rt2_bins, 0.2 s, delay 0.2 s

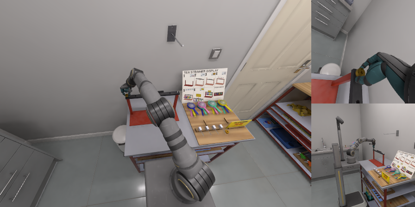R 596 277 1047, 1 0 -100, 54 84 1, 11, tips 10 22 105, 15 54 106, 5 38 59. Base. Head -8 47. Camera 19 148 1553, 67 -10 -73, -14 -99 0

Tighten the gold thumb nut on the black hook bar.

0 128 128 128 128 128 128 198 127 126 128 129 130 128 128 128 128 128 128 128 128 128
